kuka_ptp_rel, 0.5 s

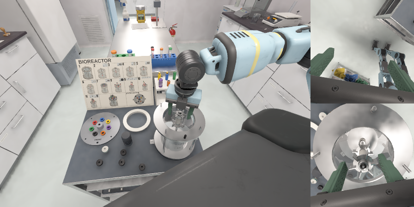R joints 131 57 -118 126 94 -76 109, 388 -260 220, 0 -1 -100, -68 -73 0, 64. L joints 129 87 -78 126 -70 114 -136, 308 411 386, 0 0 -100, 0 -100 0, 110. Torso joints 461. Base. Head -26 47. Camera 150 -35 617, 61 -30 -74, -44 -90 0

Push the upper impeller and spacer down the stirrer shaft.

R: PTP_REL {A1 1.92, A2 0.65, A3 1.69, A4 -0.30, A5 2.72, A6 -2.43, A7 -1.17}
